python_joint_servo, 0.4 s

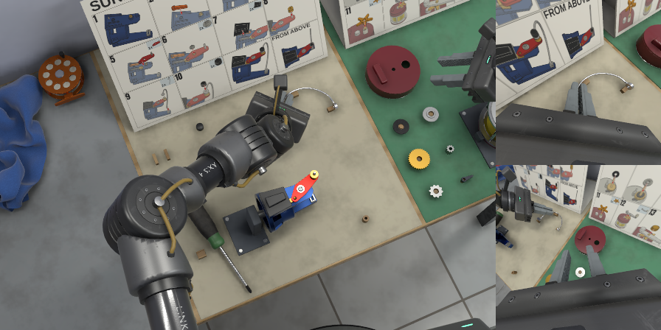R joints 112 67 -123 112 -31 4 -89, 569 -332 153, 50 50 -71, 71 -71 0, 30. L joints 90 2 -121 77 -24 -23 -65, 671 -74 22, 57 -43 -70, -69 -71 -12, 4. Torso joints 677. Base. Camera 152 192 1372, 29 -10 -95, -36 -93 -1
right.servo_j([1.962, 1.172, -2.143, 1.955, -0.534, 0.071, -1.554])
right.gripper.move(0.030)
left.servo_j([1.564, 0.032, -2.104, 1.349, -0.412, -0.394, -1.141])
left.gripper.move(0.004)
torso.move(0.677)
base.move(0.000, 0.000, 0.000)

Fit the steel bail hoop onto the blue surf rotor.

right.servo_j([1.929, 1.169, -2.121, 1.963, -0.463, 0.088, -1.570])
left.servo_j([1.599, 0.118, -2.046, 1.445, -0.416, -0.356, -1.087])
left.gripper.move(0.000)
